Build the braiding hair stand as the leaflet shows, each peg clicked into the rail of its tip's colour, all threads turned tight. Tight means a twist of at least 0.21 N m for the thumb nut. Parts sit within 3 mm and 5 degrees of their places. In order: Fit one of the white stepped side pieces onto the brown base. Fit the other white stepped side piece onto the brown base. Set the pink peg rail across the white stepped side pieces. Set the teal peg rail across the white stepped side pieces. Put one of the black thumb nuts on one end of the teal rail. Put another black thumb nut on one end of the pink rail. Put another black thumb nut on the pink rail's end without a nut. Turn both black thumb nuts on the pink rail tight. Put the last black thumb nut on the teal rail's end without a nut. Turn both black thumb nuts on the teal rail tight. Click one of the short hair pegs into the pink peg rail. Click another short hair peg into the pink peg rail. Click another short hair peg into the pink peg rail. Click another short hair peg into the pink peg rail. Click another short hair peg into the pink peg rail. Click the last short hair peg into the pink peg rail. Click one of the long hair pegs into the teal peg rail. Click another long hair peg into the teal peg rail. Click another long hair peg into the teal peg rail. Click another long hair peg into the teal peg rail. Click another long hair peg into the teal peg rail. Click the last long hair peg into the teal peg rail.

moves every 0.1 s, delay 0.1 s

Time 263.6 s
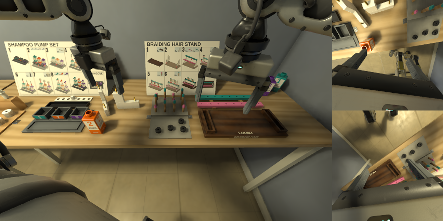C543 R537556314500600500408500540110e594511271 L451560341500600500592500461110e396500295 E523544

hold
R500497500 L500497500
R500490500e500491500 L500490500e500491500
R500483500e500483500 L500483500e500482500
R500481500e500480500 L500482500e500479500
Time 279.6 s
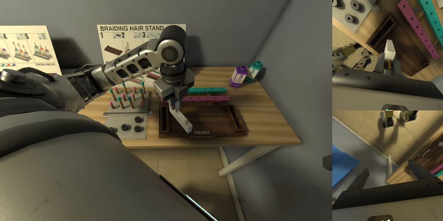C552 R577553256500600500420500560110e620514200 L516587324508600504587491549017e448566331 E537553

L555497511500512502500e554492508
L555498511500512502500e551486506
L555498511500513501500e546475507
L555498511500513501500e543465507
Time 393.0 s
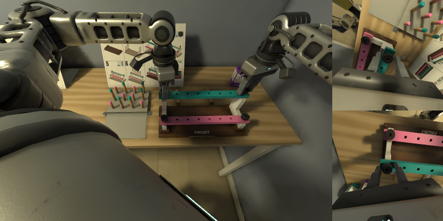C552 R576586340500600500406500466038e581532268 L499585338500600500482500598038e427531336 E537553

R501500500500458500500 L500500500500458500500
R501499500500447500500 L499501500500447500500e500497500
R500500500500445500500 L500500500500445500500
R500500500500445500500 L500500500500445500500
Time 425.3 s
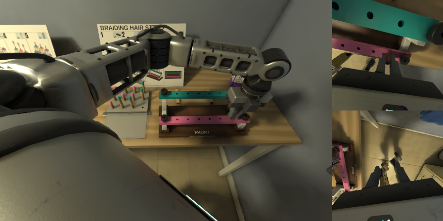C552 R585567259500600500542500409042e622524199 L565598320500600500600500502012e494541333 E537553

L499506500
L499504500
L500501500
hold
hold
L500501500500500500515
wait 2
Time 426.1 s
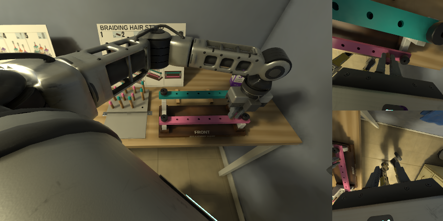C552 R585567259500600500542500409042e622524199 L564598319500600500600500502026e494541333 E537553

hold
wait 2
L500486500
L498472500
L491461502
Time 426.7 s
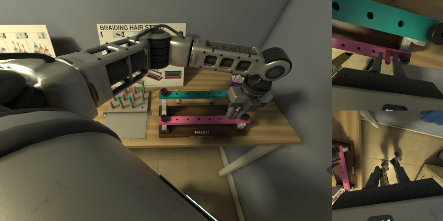C552 R585567259500600500542500409042e622524199 L564595319500600500600500501027e493538333 E537553

L482458504e485479510
L469466507e473481514
L457479509
L449491510
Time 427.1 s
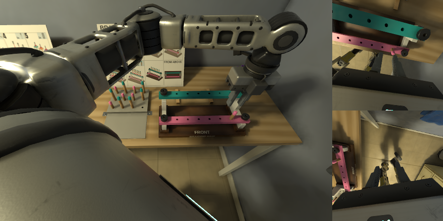C552 R585567259500600500542500409042e621524199 L554579322500600501600500502027e482531339 E537553

L447498510
L446500511
L446500511
L446501511
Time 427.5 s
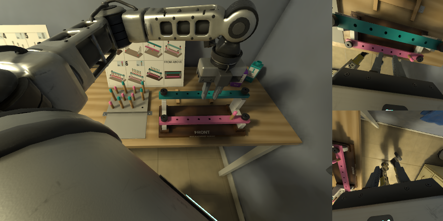C552 R585567259500600500542500409042e622524199 L531578326500600501600500502027e459532343 E537553

L447501510
L447500510e443495491
Re500497499 L447500511
L447499511
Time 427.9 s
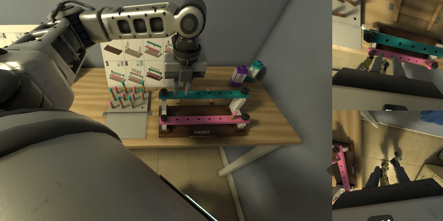C552 R585566259500600500542500409042e621523199 L508577331500600500600500502027e434529339 E537553

L447499511
L447500511
L448500511
L447500511
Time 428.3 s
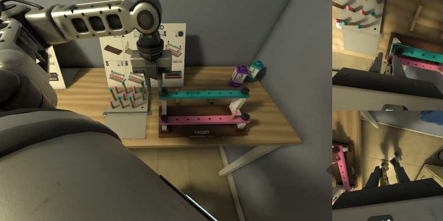C552 R585567259500600500542500409042e621523199 L486577336500600500600500501027e411529326 E537553

L447500511
L447500511
L447502511
L448508511
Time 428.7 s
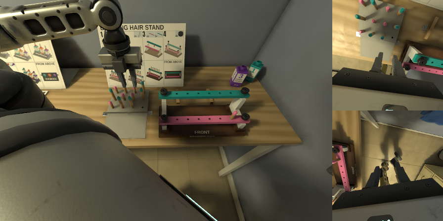C552 R585567259500600500542500409042e622523199 L463577340500600500600500501027e395526308 E537553

L451516510
L459525508
L468533506
L478539505e497500493
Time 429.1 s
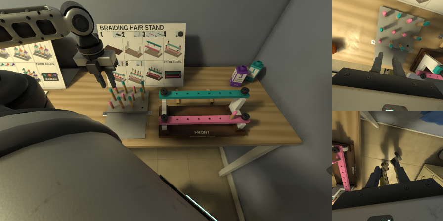C552 R585567259500600500542500409042e622523199 L443586344500600500600500502027e389523296 E537553

L485541503
L493535502
L497527500
L499515500
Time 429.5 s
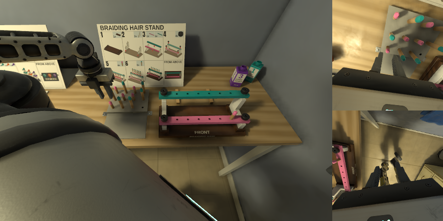C552 R585567259500600500542500409042e622523199 L438602345500600500600500501027e390523297 E537553

hold
hold
hold
hold
L501510500
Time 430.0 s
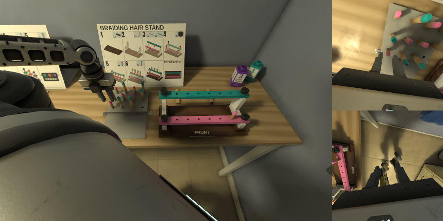C552 R585567259500600500542500409042e621523199 L437604345500600500600500502027e390523298 E537553

L502520501
L502523501
L500519500
L500511499
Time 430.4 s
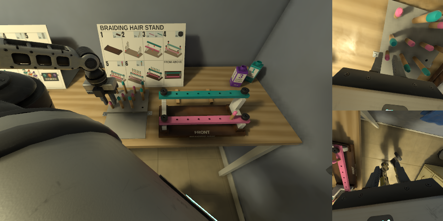C552 R585567259500600500542500409042e621523199 L438612346500600500600500501027e392524302 E537553

L500503500500500499473
hold
L499500500500500500500
hold
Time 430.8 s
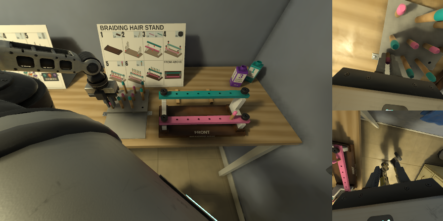C552 R585567259500600500542500409042e622523199 L438614345500600500600500501012e392524302 E537553

hold
hold
L501486500
L503470500
L509458498e495500489
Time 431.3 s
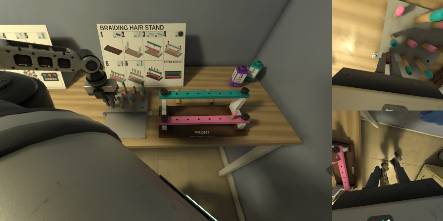C552 R585567259500600500542500409042e622523199 L438608345500600500600500502012e391523300 E537553

L516452496e498503494
L528455494e502505505
L538463492
L547473490
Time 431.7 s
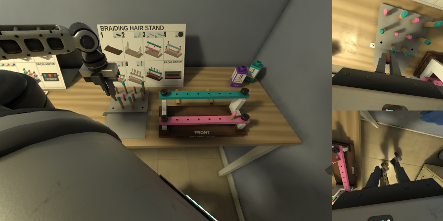C552 R585567259500600500542500409042e622524199 L450589343500600500600500501012e391526301 E537553

L551481488
L554486488
L554487488
L554487488
